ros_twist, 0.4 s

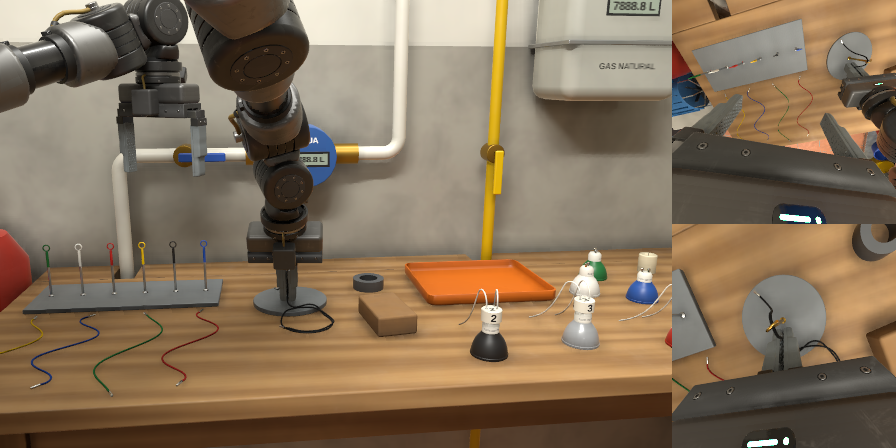R 696 -104 28, 32 12 -94, 34 -94 0, 3. L 630 66 229, 0 0 -100, 0 -100 0, 110. Camera -139 -476 357, 92 32 -23, 33 -94 0

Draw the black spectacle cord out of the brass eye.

right_twist: {linear: {x: -0.004, y: -0.006, z: 0.007}, angular: {x: 0.00, y: 0.00, z: 0.00}}
right_gripper: {position: 0.000}
left_twist: {linear: {x: 0.000, y: 0.000, z: 0.000}, angular: {x: 0.00, y: 0.00, z: 0.00}}
left_gripper: {position: 0.110}
